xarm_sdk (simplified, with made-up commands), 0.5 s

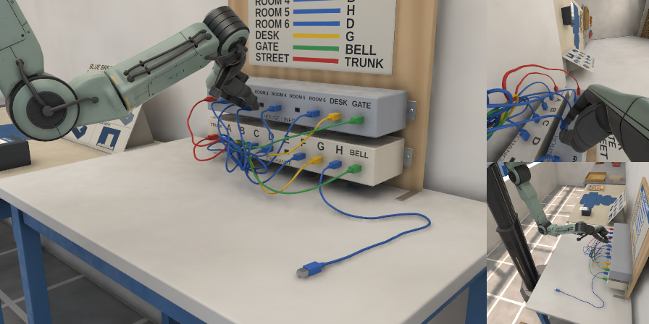R 640 -248 177, 68 -34 -65, 43 90 -1, 2, tips 19 41 148, 21 71 150, 9 54 77, -13 52 68. Base. Camera -422 -690 366, 88 38 -27, 39 -92 -2
arm.set_servo_cartesian([640.0, -248.2, 176.7, -178.7, 49.4, 155.3])
arm.set_gripper_position(14)
arm.move_thumb(19.1, 41.4, 148.1)
arm.move_index(21.4, 71.3, 149.8)
arm.move_middle(8.5, 53.6, 76.6)
arm.move_ring(-13.4, 51.6, 67.8)
base.move(0.0, 0.0, 0.0)

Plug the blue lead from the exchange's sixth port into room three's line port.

arm.set_servo_cartesian([650.4, -252.0, 176.8, -178.7, 49.5, 156.6])
arm.set_gripper_position(0)
arm.move_thumb(20.7, 47.5, 146.4)
arm.move_index(22.2, 65.4, 148.0)
arm.move_middle(8.5, 53.6, 76.8)
arm.move_ring(-13.3, 51.4, 68.4)
base.move(0.2, 0.0, 0.0)
